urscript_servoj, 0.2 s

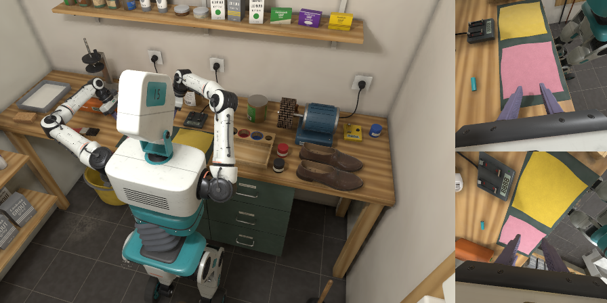R joints 133 -8 -125 67 -15 64 -63, 441 154 164, -7 38 -92, -93 -36 -7, 57. L joints 111 75 -108 82 124 -90 -84, 443 401 63, 0 -48 -88, -100 0 0, 46. Torso joints 321. Base. Camera -596 -485 1149, 66 22 -72, 30 -96 -3
servoj([2.3228, -0.1458, -2.1818, 1.1695, -0.2699, 1.1131, -1.0925]) # right
rq_move(142) # right
servoj([1.9354, 1.3119, -1.8920, 1.4264, 2.1571, -1.5638, -1.4580]) # left
rq_move(162) # left
set_torso([0.321])
set_base([0.000, 0.000, 0.0000])

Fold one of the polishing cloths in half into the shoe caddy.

servoj([2.2826, -0.1620, -2.1574, 1.1963, -0.3117, 1.0028, -0.9101]) # right
rq_move(156) # right
servoj([1.9363, 1.3123, -1.8915, 1.4267, 2.1570, -1.5651, -1.4574]) # left
set_base([0.000, 0.000, -0.0002])
